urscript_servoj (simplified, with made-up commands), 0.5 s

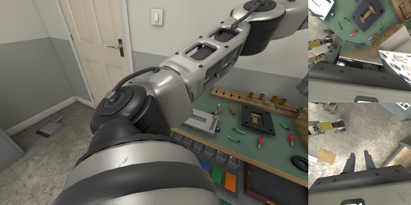R joints 122 67 -101 123 -69 99 -31, 337 -260 221, 0 0 -100, 100 -3 0, 27. L joints 114 28 -109 40 109 -101 -88, 583 309 264, 0 0 -100, 99 -15 0, 91. Torso joints 395. Base. Head 80 36. Camera 57 87 443, 15 79 -59, 98 -18 0
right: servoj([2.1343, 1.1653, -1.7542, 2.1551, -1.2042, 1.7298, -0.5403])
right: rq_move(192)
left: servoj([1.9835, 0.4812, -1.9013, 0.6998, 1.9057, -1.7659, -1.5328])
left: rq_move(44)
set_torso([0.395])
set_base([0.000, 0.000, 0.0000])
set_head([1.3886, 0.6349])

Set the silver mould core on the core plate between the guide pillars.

right: servoj([2.1353, 1.1667, -1.7531, 2.1584, -1.2034, 1.7300, -0.5382])
left: servoj([1.9972, 0.4871, -1.8982, 0.7057, 1.9046, -1.7779, -1.5276])
left: rq_move(68)
set_base([0.053, 0.006, 0.2194])
